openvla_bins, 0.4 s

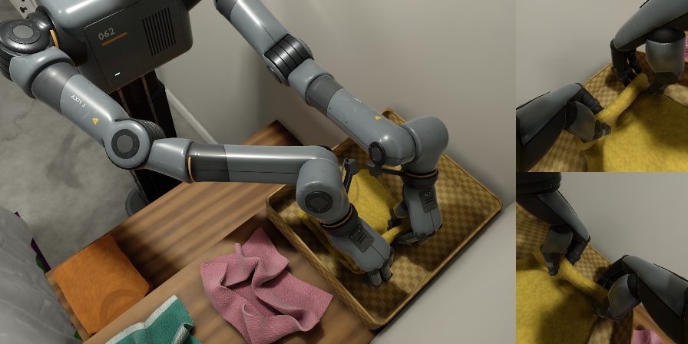R 207 169 790, 10 50 86, 74 54 -40, 30, tips 16 24 124, 26 70 125, 6 70 124, -15 71 121. L 286 127 841, -19 50 85, -46 -81 37, 3, tips 16 -34 124, 24 -53 125, 6 -54 126, -13 -49 122. Base. Camera 2010, 2 -49 -87

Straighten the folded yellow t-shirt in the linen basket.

137 126 137 137 125 121 101 128 127 128 128 129 128 128 129 128 128 129 128 128 128 128 128 128 128 0 128 128 128 128 128 128 128 128 128 128 128 128 128 128 128
